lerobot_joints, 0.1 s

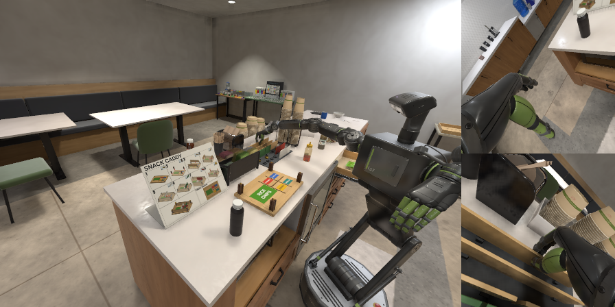R joints 49 92 -67 46 90 -36 20, 309 -862 272, 6 -9 -99, 50 -86 10, 1, tips 15 39 125, 24 55 126, 6 55 126, -10 41 57, -21 39 52. L joints 113 70 -77 120 86 -92 48, 419 287 503, 0 1 -100, -100 1 0, 96, tips 15 12 123, 21 -106 124, 4 -106 125, -13 -107 122, -28 -104 102. Torso joints 454. Base. Camera 1055 518 888, -30 -85 -43, -95 32 4
{"right_j1.pos": 49.2, "right_j2.pos": 92.1, "right_j3.pos": -67.4, "right_j4.pos": 46.0, "right_j5.pos": 90.0, "right_j6.pos": -36.3, "right_j7.pos": 20.3, "right_grip.pos": 1, "right_thumb_x.pos": 15.2, "right_thumb_y.pos": 39.2, "right_thumb_z.pos": 124.6, "right_index_x.pos": 23.6, "right_index_y.pos": 55.2, "right_index_z.pos": 125.6, "right_middle_x.pos": 6.2, "right_middle_y.pos": 55.3, "right_middle_z.pos": 125.6, "right_ring_x.pos": -9.6, "right_ring_y.pos": 41.5, "right_ring_z.pos": 57.3, "right_little_x.pos": -21.1, "right_little_y.pos": 39.2, "right_little_z.pos": 52.5, "left_j1.pos": 112.9, "left_j2.pos": 70.2, "left_j3.pos": -76.7, "left_j4.pos": 119.8, "left_j5.pos": 85.7, "left_j6.pos": -92.4, "left_j7.pos": 48.3, "left_grip.pos": 100, "left_thumb_x.pos": 15.0, "left_thumb_y.pos": 12.0, "left_thumb_z.pos": 123.1, "left_index_x.pos": 21.1, "left_index_y.pos": -105.7, "left_index_z.pos": 124.2, "left_middle_x.pos": 4.0, "left_middle_y.pos": -106.2, "left_middle_z.pos": 125.3, "left_ring_x.pos": -12.6, "left_ring_y.pos": -106.9, "left_ring_z.pos": 121.5, "left_little_x.pos": -28.1, "left_little_y.pos": -104.4, "left_little_z.pos": 102.2, "t1.pos": 454.0, "forward.pos": 0.0, "left.pos": 0.0, "turn_left.pos": 0.0}

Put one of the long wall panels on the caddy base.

{"right_j1.pos": 52.7, "right_j2.pos": 94.0, "right_j3.pos": -61.5, "right_j4.pos": 47.7, "right_j5.pos": 84.6, "right_j6.pos": -43.6, "right_j7.pos": 19.7, "right_grip.pos": 0, "right_thumb_x.pos": 17.3, "right_thumb_y.pos": 56.2, "right_thumb_z.pos": 118.6, "right_index_x.pos": 22.2, "right_index_y.pos": 47.5, "right_index_z.pos": 122.3, "right_middle_x.pos": 5.5, "right_middle_y.pos": 48.1, "right_middle_z.pos": 121.8, "right_ring_x.pos": -10.7, "right_ring_y.pos": 42.5, "right_ring_z.pos": 55.6, "right_little_x.pos": -21.1, "right_little_y.pos": 40.2, "right_little_z.pos": 51.7, "left_j1.pos": 112.8, "left_j2.pos": 70.2, "left_j3.pos": -76.7, "left_j4.pos": 119.8, "left_j5.pos": 85.7, "left_j6.pos": -92.4, "left_j7.pos": 48.3, "left_grip.pos": 100, "left_thumb_x.pos": 15.0, "left_thumb_y.pos": 11.9, "left_thumb_z.pos": 123.1, "left_index_x.pos": 21.1, "left_index_y.pos": -105.6, "left_index_z.pos": 124.2, "left_middle_x.pos": 4.0, "left_middle_y.pos": -106.2, "left_middle_z.pos": 125.3, "left_ring_x.pos": -12.6, "left_ring_y.pos": -106.9, "left_ring_z.pos": 121.5, "left_little_x.pos": -28.2, "left_little_y.pos": -104.3, "left_little_z.pos": 102.2, "t1.pos": 454.1, "forward.pos": 0.1, "left.pos": 0.0, "turn_left.pos": 0.0}
